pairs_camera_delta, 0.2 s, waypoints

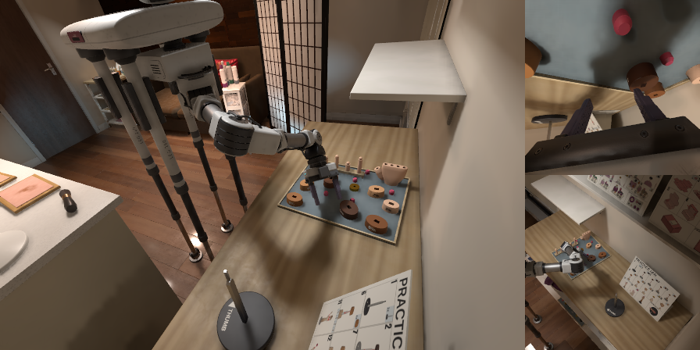R 235 86 861, 26 96 -10, 96 -24 11, 73. Base. Camera 680, -14 -79 -60

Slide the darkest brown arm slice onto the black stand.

position x=+14 y=-3 z=-6 | base forward=+0 left=+0 turn_left=+0.0
